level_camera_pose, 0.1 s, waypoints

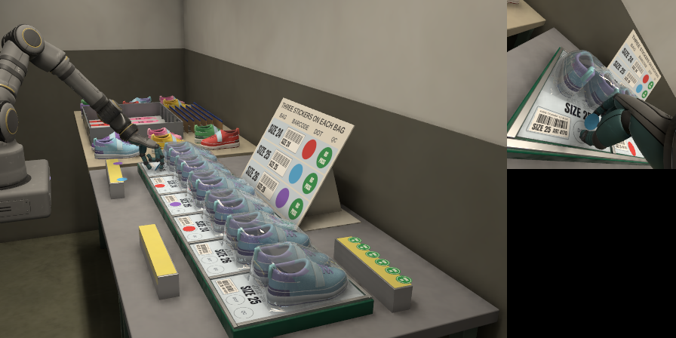R -322 490 1567, 10 99 -2, 99 -10 -12, 10, tips 12 30 104, 11 70 105, 5 37 61. Base. Camera 505, 0 30 95, 100 -1 0
R419623642510599498599490488010t500500500i500500500m500500500 B500500500

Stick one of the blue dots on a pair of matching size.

R419622642507600499599493488012t500497501i500500501m500500501
